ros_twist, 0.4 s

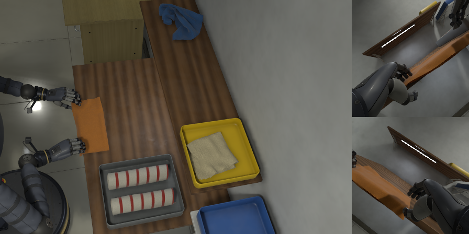R 389 4 895, 66 21 -72, 71 15 69, 35, tips 15 21 124, 21 72 125, 4 72 125, -13 73 121, -27 75 109. L 396 261 846, 70 -21 -68, -65 19 -73, 46, tips 15 -21 124, 21 -82 125, 4 -83 125, -13 -79 121, -27 -81 109. Base. Camera 442 -819 2424, 23 50 -84, 96 -24 12

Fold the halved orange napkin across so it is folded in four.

right_twist: {linear: {x: 0.000, y: 0.000, z: 0.000}, angular: {x: 0.00, y: 0.00, z: 0.00}}
right_gripper: {position: 0.036}
right_thumb: {thumb_x: 0.000, thumb_y: 0.000, thumb_z: 0.000}
right_index: {index_x: 0.000, index_y: 0.000, index_z: 0.000}
right_middle: {middle_x: 0.000, middle_y: 0.000, middle_z: 0.000}
right_ring: {ring_x: 0.000, ring_y: 0.000, ring_z: 0.000}
right_little: {little_x: 0.000, little_y: 0.000, little_z: 0.000}
left_twist: {linear: {x: 0.010, y: -0.003, z: 0.011}, angular: {x: 0.00, y: 0.00, z: 0.00}}
left_gripper: {position: 0.040}
left_thumb: {thumb_x: 0.000, thumb_y: 0.000, thumb_z: 0.000}
left_index: {index_x: 0.000, index_y: -0.006, index_z: 0.000}
left_middle: {middle_x: 0.000, middle_y: 0.000, middle_z: 0.000}
left_ring: {ring_x: 0.000, ring_y: 0.003, ring_z: 0.000}
left_little: {little_x: 0.000, little_y: 0.005, little_z: 0.000}
cmd_vel: {linear: {x: 0.000, y: 0.000}, angular: {z: 0.000}}
